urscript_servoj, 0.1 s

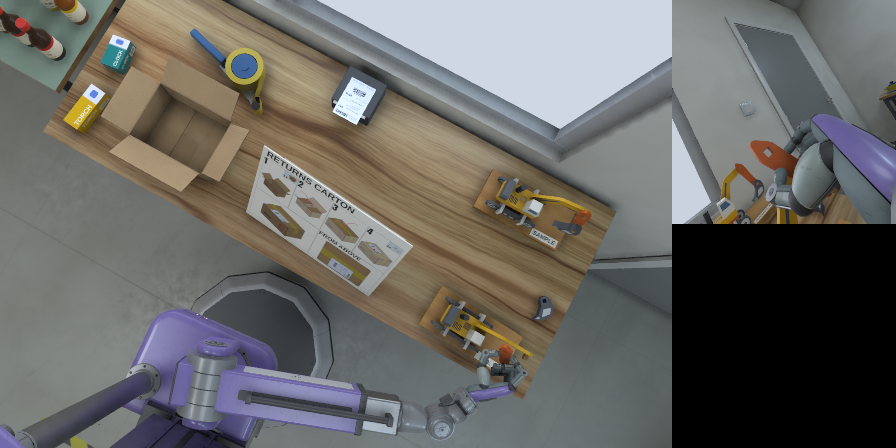R joints 77 85 64 102 -49 -35, 386 -609 222, 98 8 -16, 13 -92 37, 7, tips 17 28 105, 18 66 105, 7 34 77, -8 30 70, -18 30 62. Torso joints 525. Base. Camera 387 -167 1416, 10 4 -99, 40 -92 1
servoj([1.3432, 1.4847, 0.064, 1.7823, -0.8480, -0.6124])
rq_move(236)
set_thumb([0.017, 0.028, 0.105])
set_index([0.018, 0.066, 0.105])
set_middle([0.007, 0.034, 0.077])
set_ring([-0.008, 0.030, 0.070])
set_little([-0.018, 0.030, 0.062])
set_torso([0.525])
set_base([0.000, 0.000, 0.0000])

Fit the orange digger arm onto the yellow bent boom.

servoj([1.3721, 1.4064, 0.087, 1.9410, -0.8680, -0.6507])
rq_move(247)
set_thumb([0.017, 0.030, 0.103])
set_index([0.018, 0.063, 0.104])
set_middle([0.007, 0.033, 0.077])
set_ring([-0.009, 0.030, 0.069])
set_little([-0.017, 0.031, 0.063])
